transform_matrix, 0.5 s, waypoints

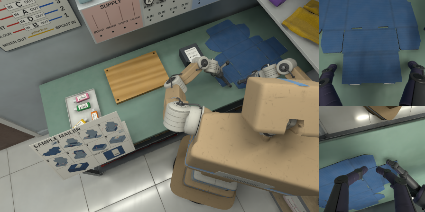R 479 -28 55, 19 30 -93, -43 88 20, 19, tips 0 -18 146, 0 18 147. L 526 96 13, 38 -39 -84, -70 -71 1, 126, tips 0 91 136, 0 -90 136. Base. Camera -218 246 1173, 35 14 -93, 27 -96 -4
right matrix: -0.882 -0.432 0.187 0.479 -0.366 0.880 0.303 -0.028 -0.296 0.199 -0.934 0.055; gripper: 0.019; thumb: 0.000 -0.018 0.146; index: 0.000 0.018 0.147
left matrix: 0.600 -0.705 0.379 0.526 -0.589 -0.709 -0.387 0.096 0.541 0.009 -0.841 0.013; gripper: 0.126; thumb: 0.000 0.091 0.136; index: 0.000 -0.090 0.136
base: 0.000 0.000 0.000

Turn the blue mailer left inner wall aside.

right matrix: -0.882 -0.432 0.187 0.479 -0.366 0.880 0.303 -0.028 -0.295 0.199 -0.934 0.055; gripper: 0.020; thumb: 0.000 -0.019 0.146
left matrix: 0.596 -0.704 0.386 0.526 -0.589 -0.710 -0.386 0.097 0.546 0.003 -0.838 0.005; thumb: 0.000 0.090 0.136
base: 0.000 0.000 -0.001
